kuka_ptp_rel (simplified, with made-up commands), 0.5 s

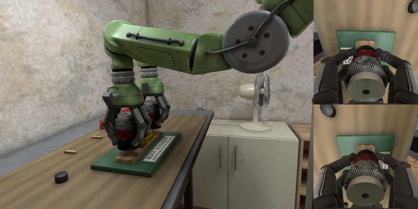R joints -23 -25 61 65 134 128 -22, 418 -54 80, 0 -1 -100, -100 0 0, 40, tips 19 -28 146, 18 28 146, -18 28 146, -18 -28 146. L joints -12 -28 57 74 133 130 -35, 418 126 79, 1 0 -100, 100 0 1, 39, tips 19 28 146, 18 -28 146, -18 -28 146, -18 28 146. Torso joints 843. Base. Camera 151 604 267, 34 -92 -18, -94 -34 -6

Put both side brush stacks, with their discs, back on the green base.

R: PTP_REL {A1 -0.04, A2 1.22, A3 -3.13, A4 -0.23, A5 2.12, A6 -3.44, A7 2.17}
R: GRIP(24.9)
R: SET_index({index_x 0.0, index_y 0.9, index_z -1.1})
L: PTP_REL {A1 0.06, A2 1.38, A3 -3.16, A4 -0.41, A5 2.31, A6 -3.64, A7 2.26}
L: GRIP(24.8)
L: SET_index({index_x 1.0, index_y 0.0, index_z 0.0})
L: SET_middle({middle_x 1.0, middle_y 0.0, middle_z 0.0})
L: SET_ring({ring_x 1.0, ring_y 0.0, ring_z 0.0})
